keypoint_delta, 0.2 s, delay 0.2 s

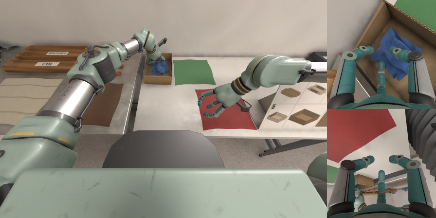R 191 415 273, -42 91 7, -80 -33 -49, 40, tips 0 -28 147, 25 14 147, -24 14 147. L -42 443 695, 17 79 58, 90 11 -41, 40, tips 0 28 147, 24 -14 147, -24 -14 146. Base. Head 0 57. Camera 1315, 0 84 54, 100 0 0

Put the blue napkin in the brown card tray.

R500500500504501502496498498i500500500m500500500 L502442471492509485501511484t500500500i500500500m500500500 B500500500
